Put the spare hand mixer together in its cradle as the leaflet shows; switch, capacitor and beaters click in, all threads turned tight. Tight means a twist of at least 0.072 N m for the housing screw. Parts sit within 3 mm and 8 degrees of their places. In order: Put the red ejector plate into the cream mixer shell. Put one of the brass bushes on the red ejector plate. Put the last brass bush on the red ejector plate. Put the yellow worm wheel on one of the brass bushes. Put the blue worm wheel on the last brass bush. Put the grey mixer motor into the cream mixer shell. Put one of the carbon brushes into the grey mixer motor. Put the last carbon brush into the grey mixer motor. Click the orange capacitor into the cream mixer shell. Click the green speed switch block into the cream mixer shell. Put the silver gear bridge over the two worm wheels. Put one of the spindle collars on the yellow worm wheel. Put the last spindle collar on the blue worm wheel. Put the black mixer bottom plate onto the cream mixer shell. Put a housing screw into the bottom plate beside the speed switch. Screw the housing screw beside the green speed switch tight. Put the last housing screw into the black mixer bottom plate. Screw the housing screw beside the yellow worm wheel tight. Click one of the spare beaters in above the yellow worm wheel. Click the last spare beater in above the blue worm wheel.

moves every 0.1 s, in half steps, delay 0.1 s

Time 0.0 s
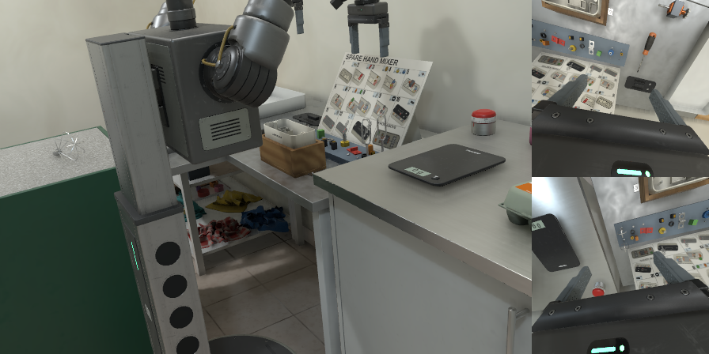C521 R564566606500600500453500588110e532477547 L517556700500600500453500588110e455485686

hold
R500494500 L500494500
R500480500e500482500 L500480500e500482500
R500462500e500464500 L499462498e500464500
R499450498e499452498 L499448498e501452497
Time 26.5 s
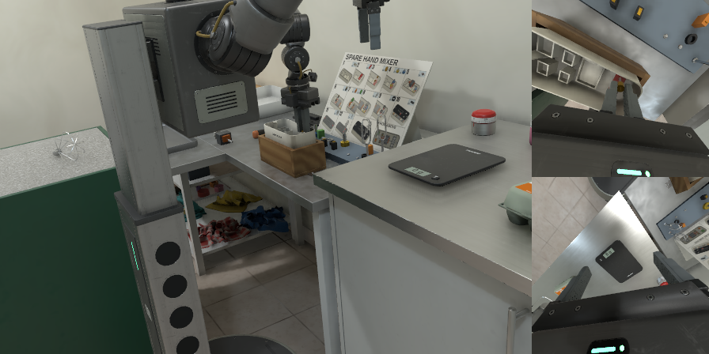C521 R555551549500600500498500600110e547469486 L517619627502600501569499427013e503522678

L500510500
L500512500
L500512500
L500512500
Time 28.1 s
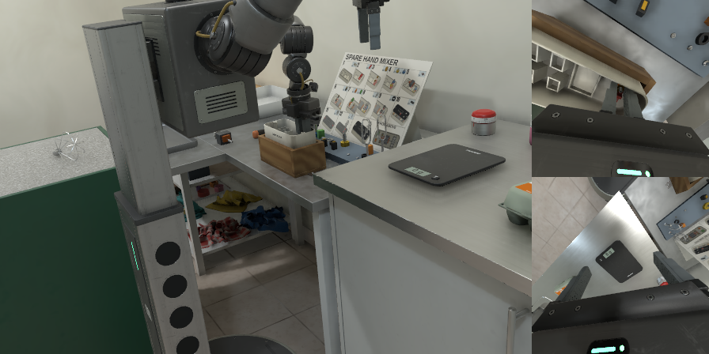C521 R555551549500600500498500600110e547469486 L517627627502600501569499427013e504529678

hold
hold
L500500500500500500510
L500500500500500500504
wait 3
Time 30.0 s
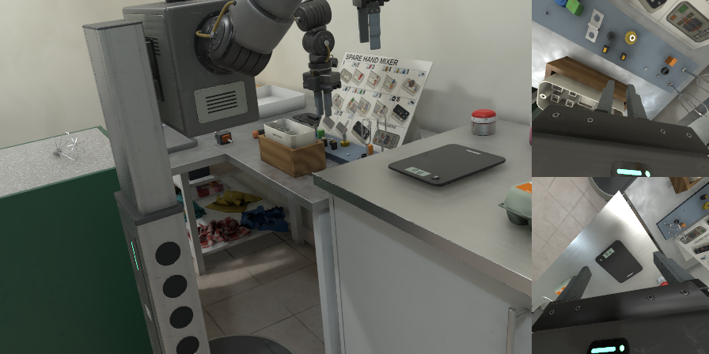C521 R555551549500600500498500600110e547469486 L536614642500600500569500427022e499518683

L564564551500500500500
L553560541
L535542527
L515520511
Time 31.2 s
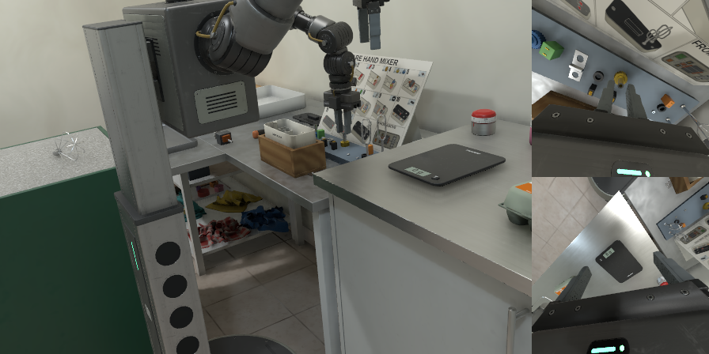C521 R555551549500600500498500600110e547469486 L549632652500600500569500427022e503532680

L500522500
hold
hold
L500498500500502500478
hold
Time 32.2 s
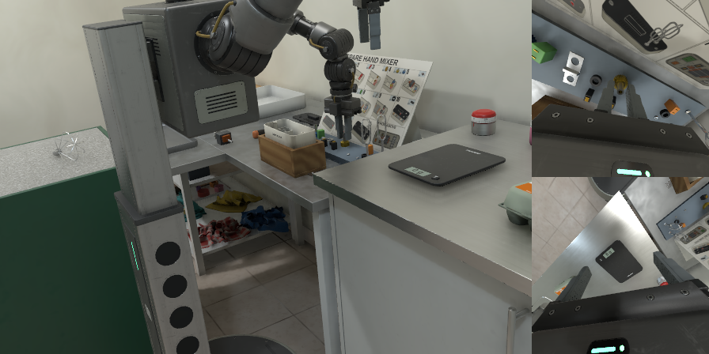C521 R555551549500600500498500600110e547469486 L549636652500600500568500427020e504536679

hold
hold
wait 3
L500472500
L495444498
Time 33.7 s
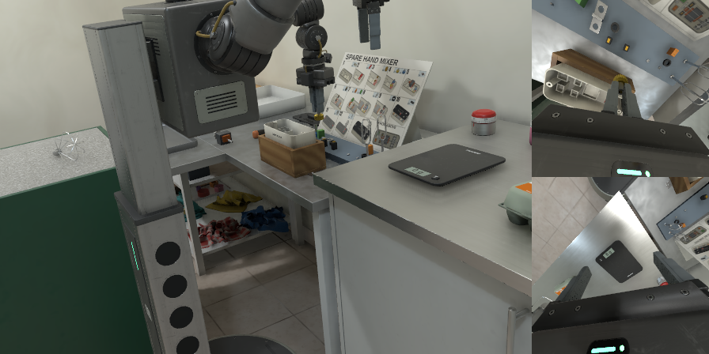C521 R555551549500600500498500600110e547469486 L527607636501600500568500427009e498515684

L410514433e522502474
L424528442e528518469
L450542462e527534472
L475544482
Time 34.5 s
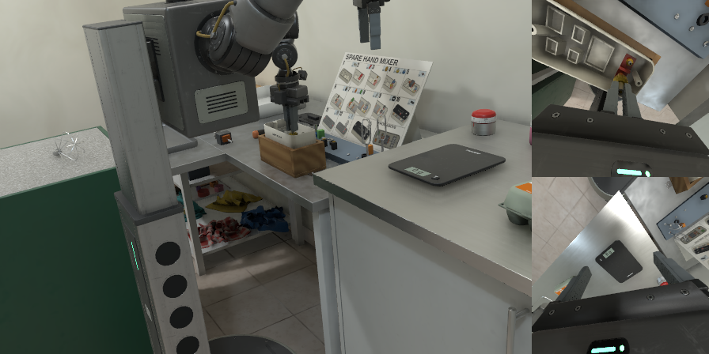C521 R555551549500600500498500600110e547469486 L509616622500600500568500427009e504521677

hold
hold
L502502499
L502504499
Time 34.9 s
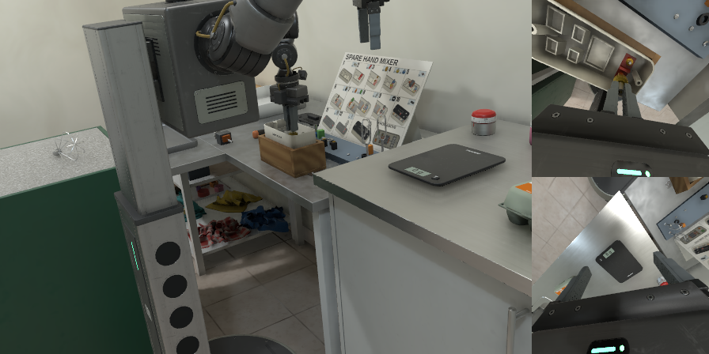C521 R555551549500600500498500600110e547469486 L509616622500600500568500427009e504520677

L500508500
L498512501
L498512501
L500512500
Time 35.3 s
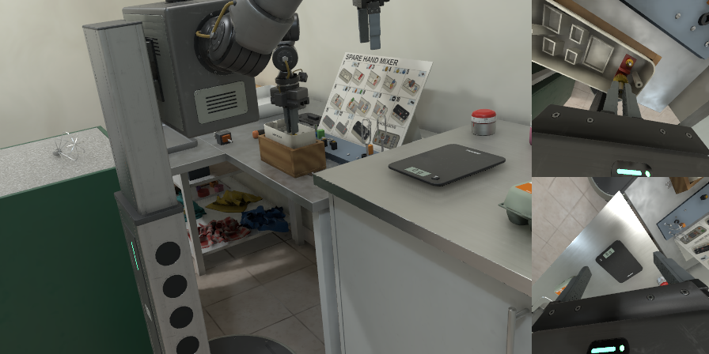C521 R555551549500600500498500600110e547469486 L509618622500600500568500427009e504522676

L500512500
L500512500
L500510500
hold
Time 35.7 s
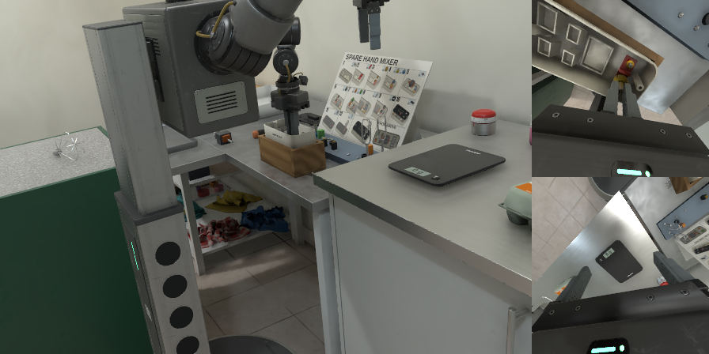C521 R555551549500600500498500600110e547469486 L509620622500600500568500427009e505524676

L500500500
hold
L500500500
hold
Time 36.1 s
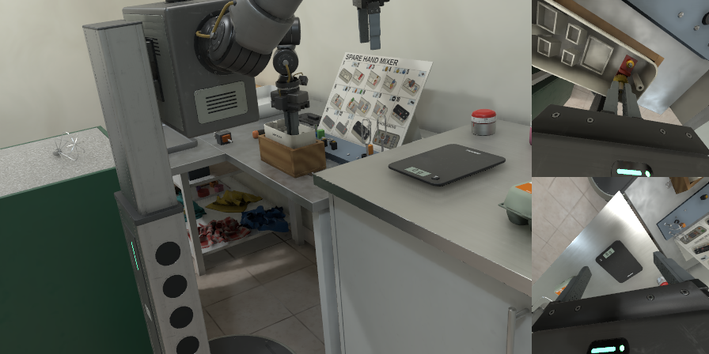C521 R555551549500600500498500600110e547469486 L509620622500600500568500427009e505524676

hold
hold
L500500500500500500510
L500500500500500500505
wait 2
L500484500
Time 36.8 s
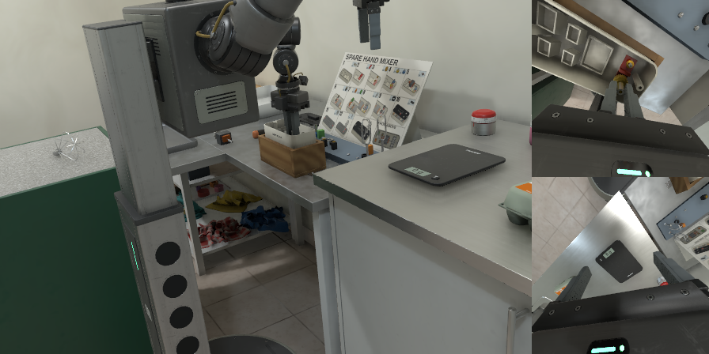C521 R555551549500600500498500600110e547469486 L509620622500600500568500427014e505524676

L500454500
L503438514500496500500
L511450543500490500500
L521472573500484500508
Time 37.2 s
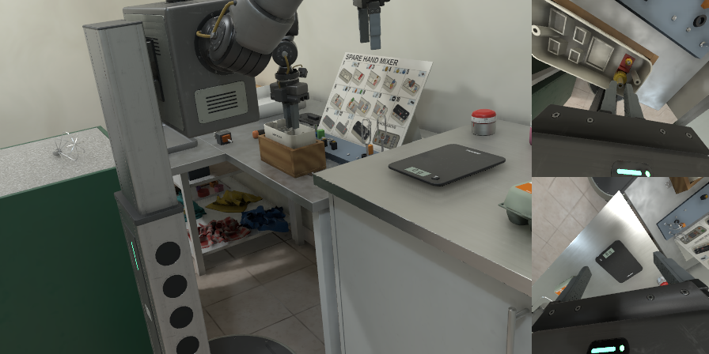C521 R555551549500600500498500600110e547469486 L509612623500600500569500428014e503518678

L529494592500478500500
L531508602500476500500
L533516606500476500500
L531520602500476500500e450514551
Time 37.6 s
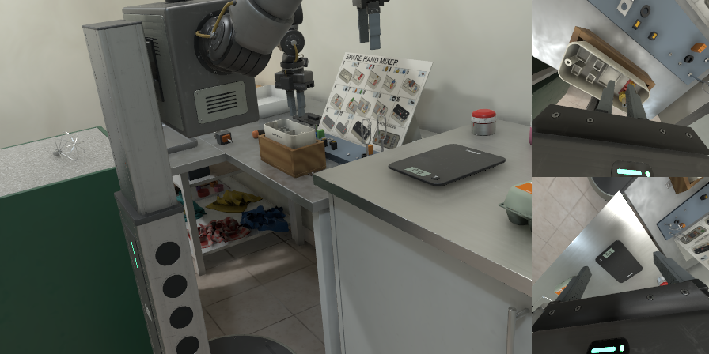C521 R555551549500600500498500600110e547469486 L515610640500600500578500438022e492517691

L530526600500476500500
L531530597502478499500
L531536597502478499500
L531540596502478499500
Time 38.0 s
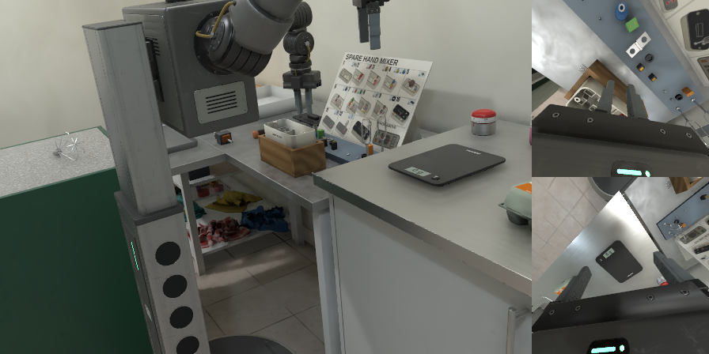C521 R555551549500600500498500600110e547469486 L521615661500600500588500452022e482521700

L531544596500478500500
L528544588500478500500
L523540573502482499500
L515530548502488499500
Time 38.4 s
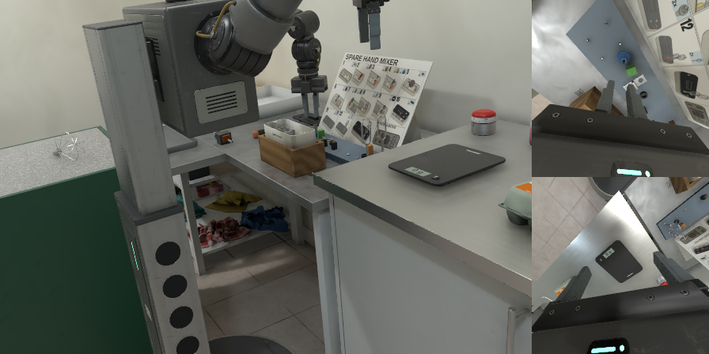C521 R555551549500600500498500600110e547469486 L527623680499600499594501466022e478528704

L507514523
L502504506
hold
hold
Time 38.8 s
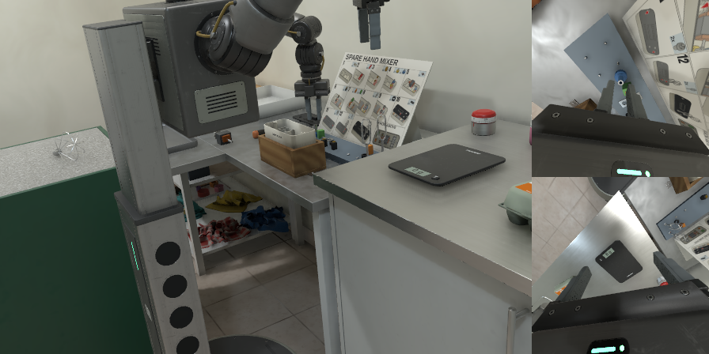C521 R555551549500600500498500600110e547469486 L529627687499600500596501471022e478531705

hold
hold
L501518497499500498500
L501536497
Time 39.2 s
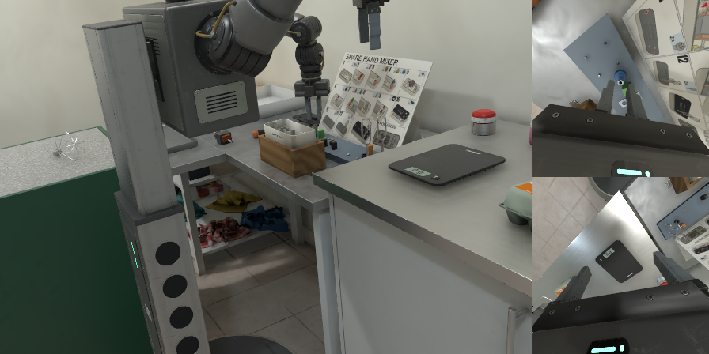C521 R555551549500600500498500600110e547469486 L529628687500600500596500471022e478531705

L499544498e507520497
L500538500e507518497
L500522500
hold
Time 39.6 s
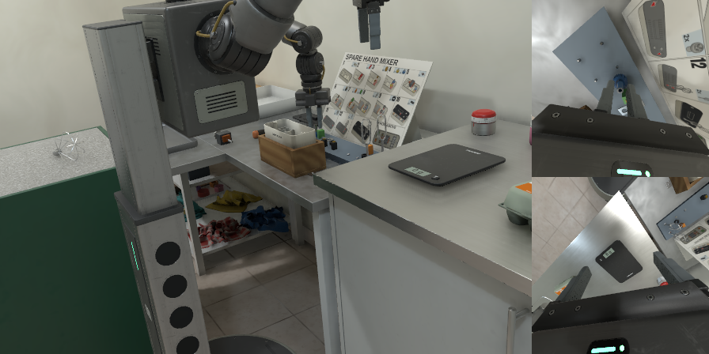C521 R555551549500600500498500600110e547469486 L529636686500600500596500471022e480535704

hold
L500498500500500500478
L500500500
hold
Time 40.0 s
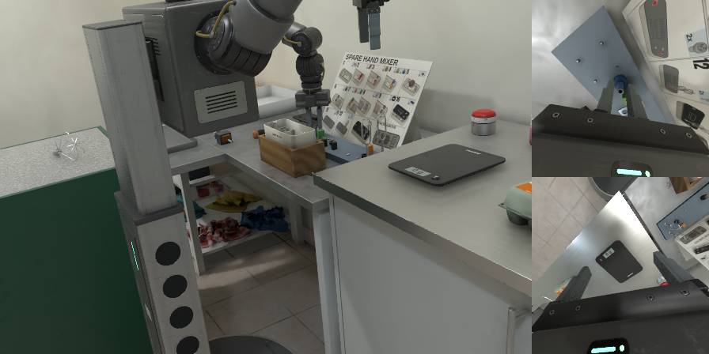C521 R555551549500600500498500600110e547469486 L529636686500600500596500471022e480536704

hold
hold
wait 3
L500468500
L500434496
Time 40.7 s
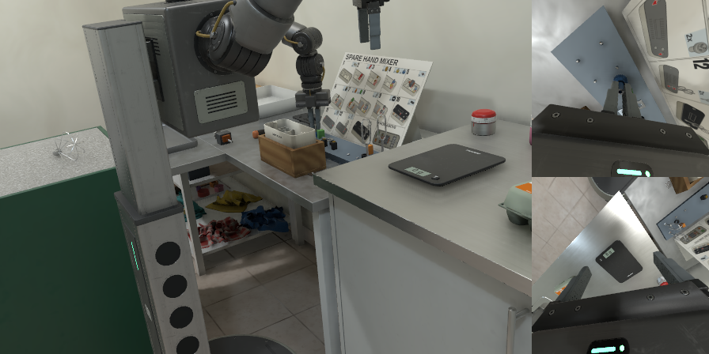C521 R555551549500600500498500600110e547469486 L529636686500600500596500471009e480536704

L496418476
L488422451
L485428433
L485430422e512448482
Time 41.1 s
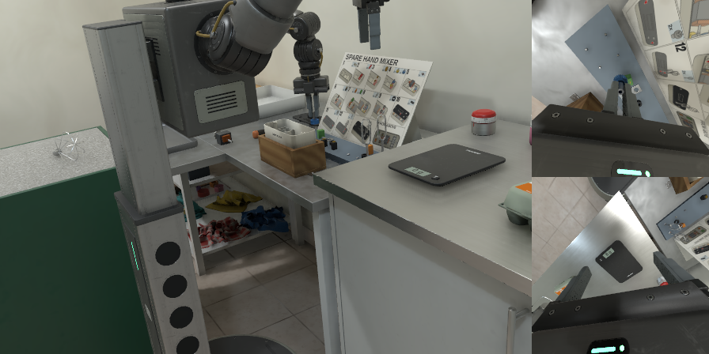C521 R555551549500600500498500600110e547469486 L528622681501600500596499471009e478527705

L482434414e519440473
L482438408e524434464
L479450403e528446463
L478460399
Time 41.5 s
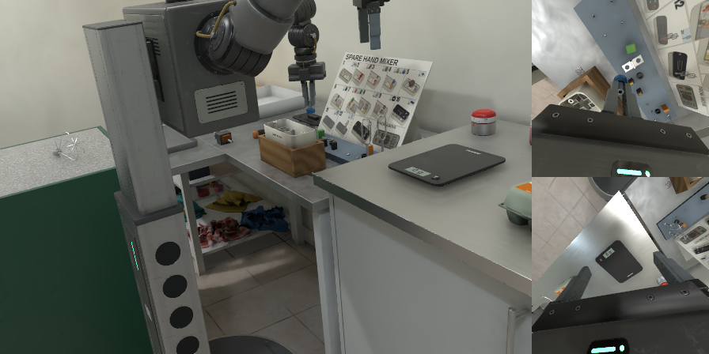C521 R555551549500600500498500600110e547469486 L525608665501600500596500471009e481515700

L479480396
L478496394
L478510394
L481520400
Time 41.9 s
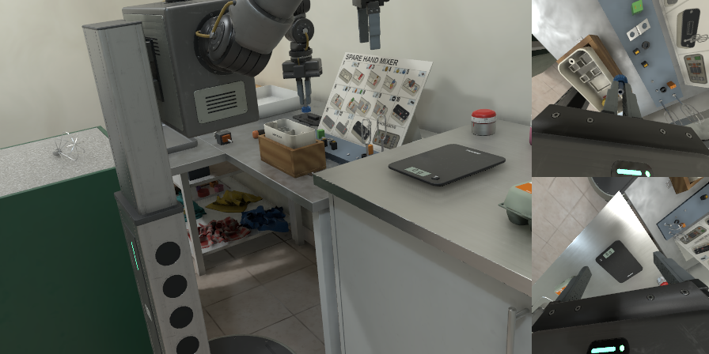C521 R555551549500600500498500600110e547469486 L520603644500600500596500471009e490510690

L485532422
L488542451
L493548477e524532479
L498544494
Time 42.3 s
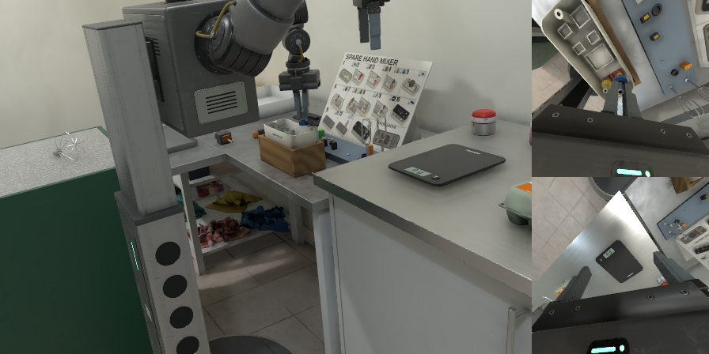C521 R555551549500600500498500600110e547469486 L517609627500600500596500471009e500515680

L500528500
hold
hold
hold
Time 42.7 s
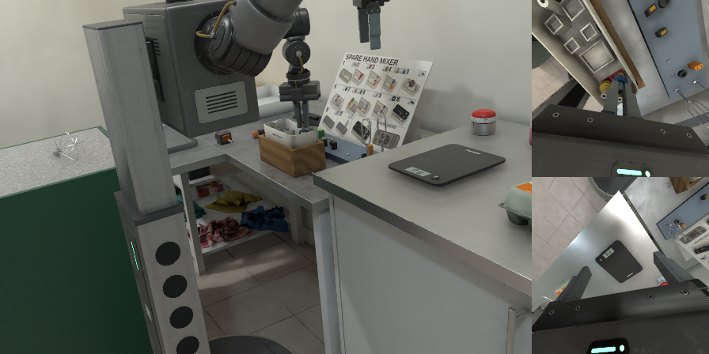C521 R555551549500600500498500600110e547469486 L517616626500600500596500471009e502519679

hold
hold
L501500502
L503502501
L500506500
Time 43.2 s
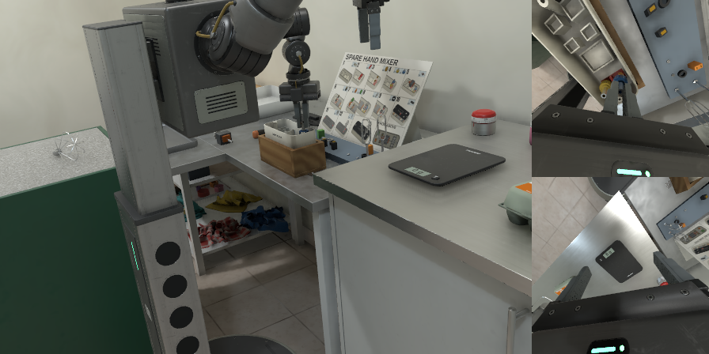C521 R555551549500600500498500600110e547469486 L517615626500600500596500471009e502519679

L500510500
L500512500
L500512500
L498512501
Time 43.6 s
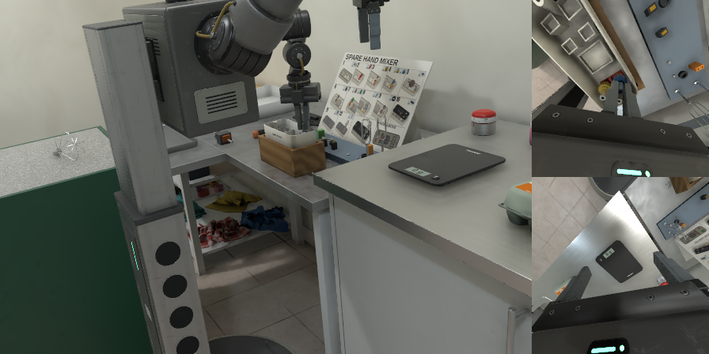C521 R555551549500600500498500600110e547469486 L517617626500600500596500471009e502521679

L498512501
L500512500
L500508500
L500500500
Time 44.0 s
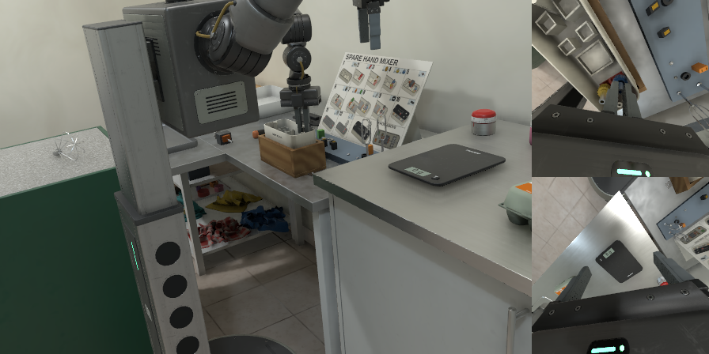C521 R555551549500600500498500600110e547469486 L517620627500600500596500471009e503523679

hold
hold
hold
hold
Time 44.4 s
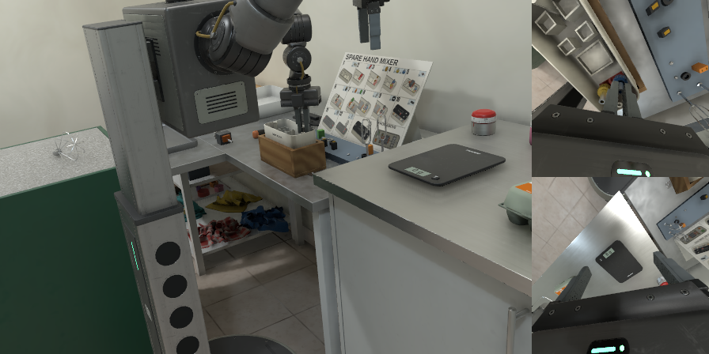C521 R555551549500600500498500600110e547469486 L517620626500600500596500471009e503523679

hold
L500500500500500500510
L500500500500500500505
hold
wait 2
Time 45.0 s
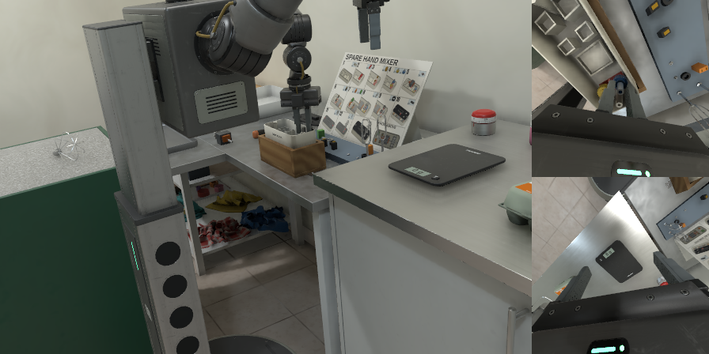C521 R555551549500600500498500600110e547469486 L517620626500600500596500471017e503523679

hold
L500496500
L500470500
L497440503
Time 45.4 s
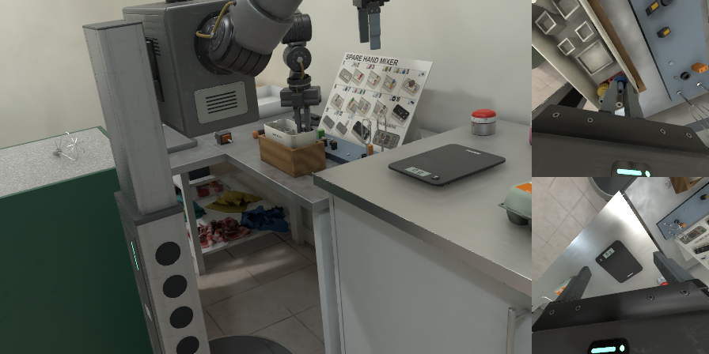C521 R555551549500600500498500600110e547469486 L517619626500600500596500471014e503523679

L482430520500496500500
L464444543500488500540
L444472568500482500540
L430496587500478500540e424494579
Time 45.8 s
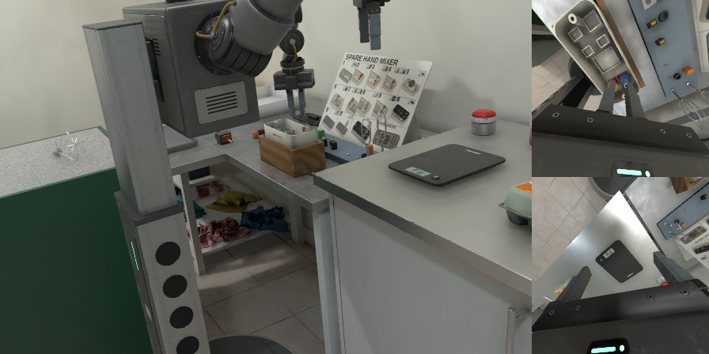C521 R555551549500600500498500600110e547469486 L512607632501600500597499476026e497513684

L424510594500476500531e414508585
L426514593500476500500e406514582
L425516591501476502500e398520579
L425518591501476502500e385520578
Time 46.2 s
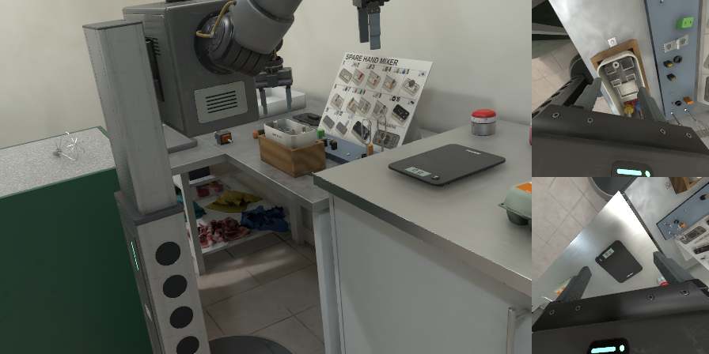C521 R555551549500600500498500600110e547469486 L497609651501600500600499493064e480514701

L425520591501476502500e377526570
L424522594500476500500e365530560
L424526594500476500500e358534550
L425528591500476500500
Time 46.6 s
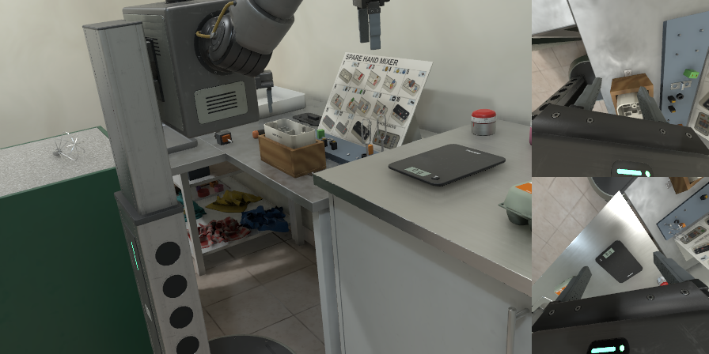C521 R555551549500600500498500600110e547469486 L482613670501600500600499510064e454519715

L427530591501476502500
L427532591503476501500
L428536588503476501500
L428538588502476499500
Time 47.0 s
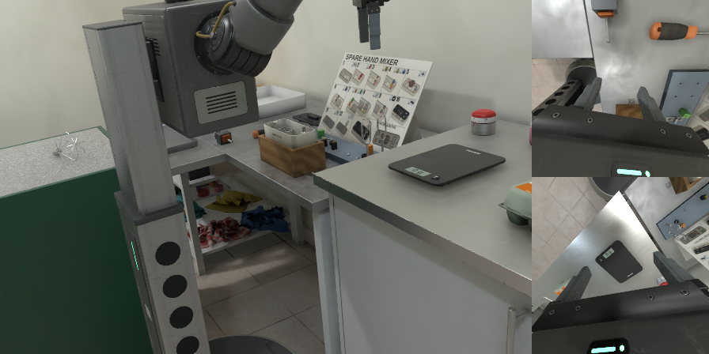C521 R555551549500600500498500600110e547469486 L467619689500600500596500527064e424528721

L428538588500476500500
L428538588500478500500
L439534577502480499500
L450532564503484501500
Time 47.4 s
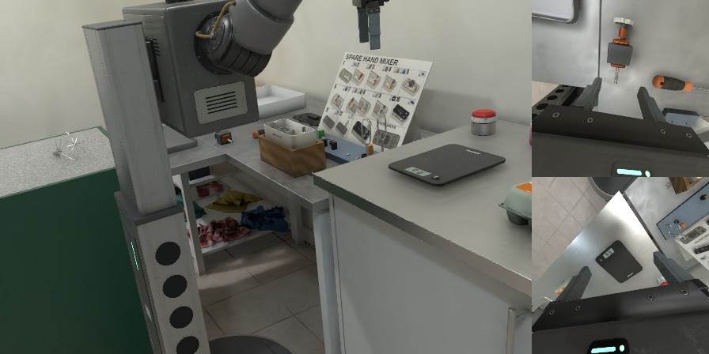C521 R555551549500600500498500600110e547469486 L452627707500600499591500542064e399537718

L470522538503490501500
hold
L501500502
L502498499500500500500
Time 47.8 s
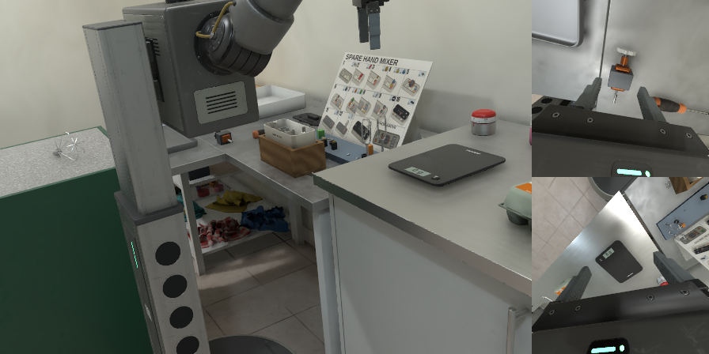C521 R555551549500600500498500600110e547469486 L447631714500600500588500548064e391539715

hold
hold
L502522499
L501546497
L499556498
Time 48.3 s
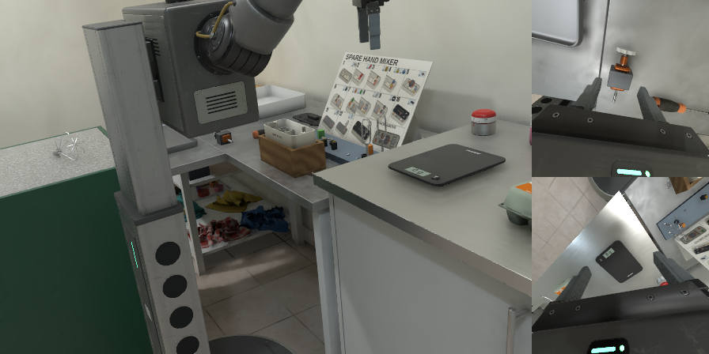C521 R555551549500600500498500600110e547469486 L447632714500600500588500548064e392539716

L500548500
L500528500
hold
hold
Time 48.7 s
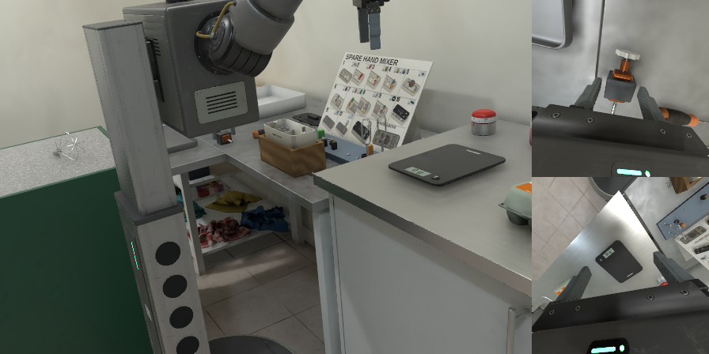C521 R555551549500600500498500600110e547469486 L447642713500600500588500547064e396541717

L499500498500500500460
L500500500500500500460
L500500500500500500460
L500500500500500500460
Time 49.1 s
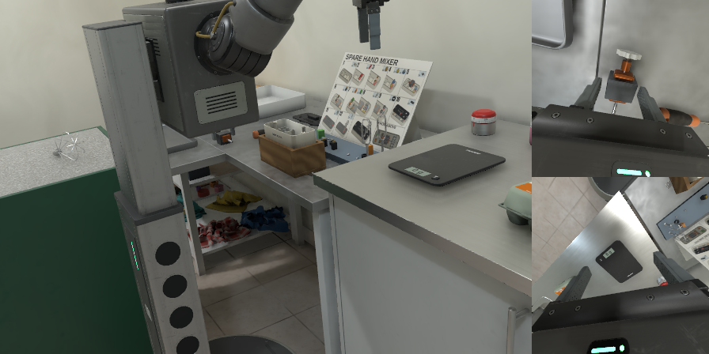C521 R555551549500600500498500600110e547469486 L447642713500600500588500547060e396541717

L500500500500500500460
L500500500500500500490
L500500500500500500490
L500500500500500500490
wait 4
L500480500
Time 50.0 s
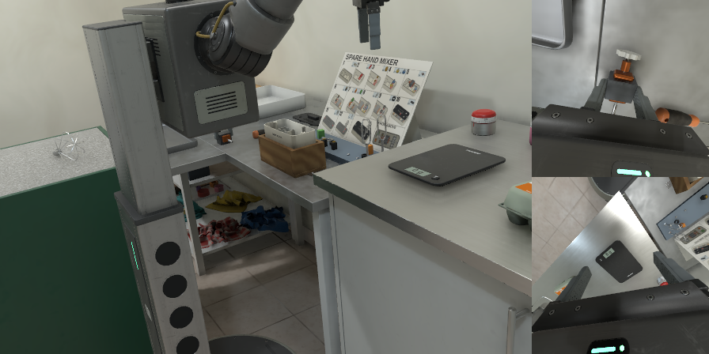C521 R555551549500600500498500600110e547469486 L447642713500600500588500547046e396541717

L504460494
L521442472
L543430446
L557428429
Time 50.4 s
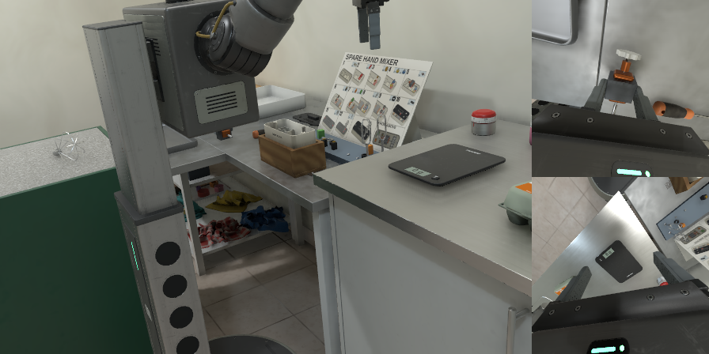C521 R555551549500600500498500600110e547469486 L448636711500600500588500548046e395540717

L561432423
L564434420
L564436418e606450515
L564440418e621430504
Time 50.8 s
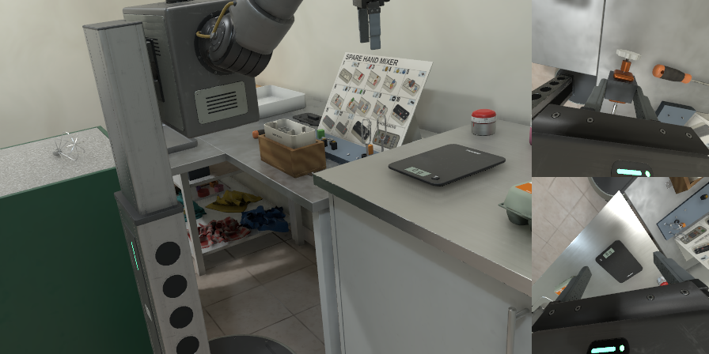C521 R555551549500600500498500600110e547469486 L460622696500600500588500548046e409535720

L565444415e625424498
L559454422e617440489
L555464428e616422472
L555470430e626376444
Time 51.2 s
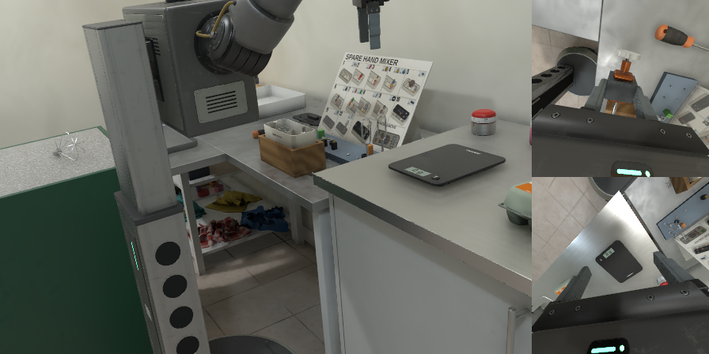C521 R555551549500600500498500600110e547469486 L473611680500600500588500548046e433522720

L559470424e635370423
L566472414e628428428
L573480405e622478435
L575488404e616490431
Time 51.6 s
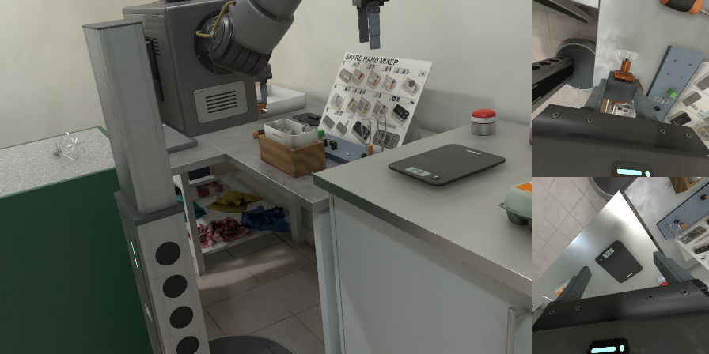C521 R555551549500600500498500600110e547469486 L485606665500600501588500547046e459501707

L574496407e611488422
L569502409e600496422
L557518423e586510430
L542534444
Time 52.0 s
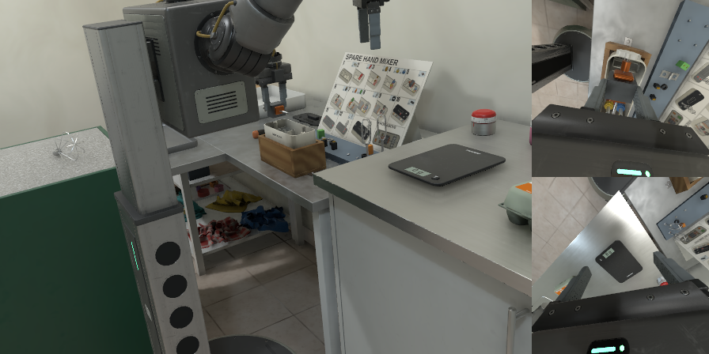C521 R555551549500600500498500600110e547469486 L500605645500600500588500548046e483500692

L526546468
L512550487
L503550497
L500542500
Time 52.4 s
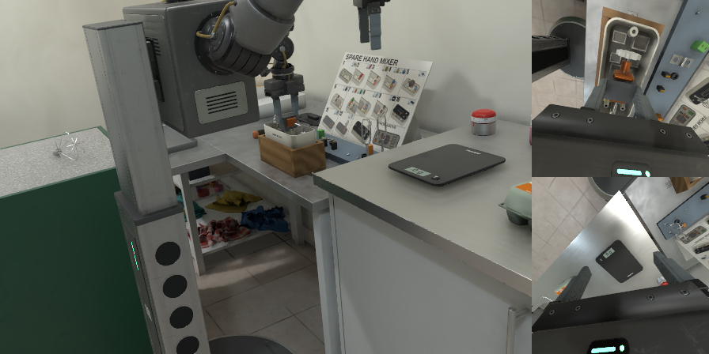C521 R555551549500600500498500600110e547469486 L506614637500600500588500547046e494508685

L497522499
hold
hold
hold
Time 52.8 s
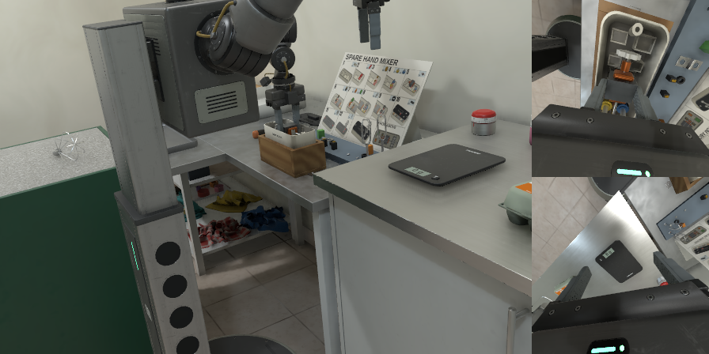C521 R555551549500600500498500600110e547469486 L506620637500600500588500548046e496513685

L501498502
L501500502500502500500
hold
L500502500
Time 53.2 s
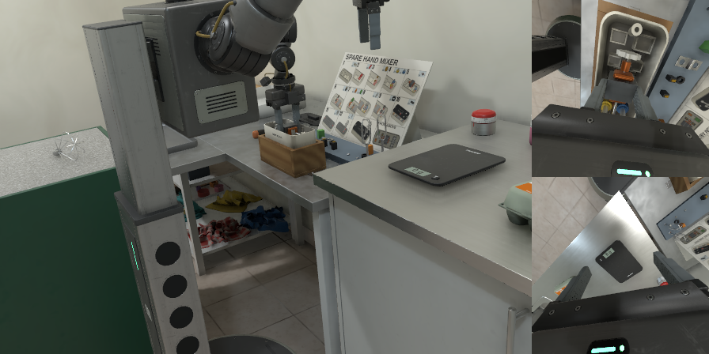C521 R555551549500600500498500600110e547469486 L506620637500600500588500547046e496513685

L500506500
L500510500
L500510500
L500498500
